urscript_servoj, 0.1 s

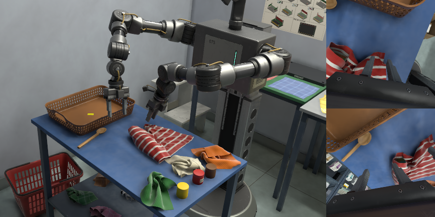R joints 104 32 -116 91 -55 11 73, 607 -214 124, 14 24 -96, -97 21 -9, 66. L joints 87 -14 -103 89 -62 -12 107, 424 -171 52, 11 -30 -95, -99 -13 -7, 34. Torso joints 713. Base. Camera 1591 918 947, -67 -58 -47, -68 73 7
servoj([1.8137, 0.5538, -2.0297, 1.5866, -0.9564, 0.1980, 1.2720]) # right
rq_move(102) # right
servoj([1.5218, -0.2415, -1.7919, 1.5453, -1.0785, -0.2128, 1.8744]) # left
rq_move(176) # left
set_torso([0.713])
set_base([0.000, 0.000, 0.0000])

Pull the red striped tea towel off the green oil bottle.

servoj([1.5734, -0.1722, -1.7399, 1.6611, -1.1303, -0.1949, 1.9267]) # left
set_base([0.000, 0.000, -0.0001])
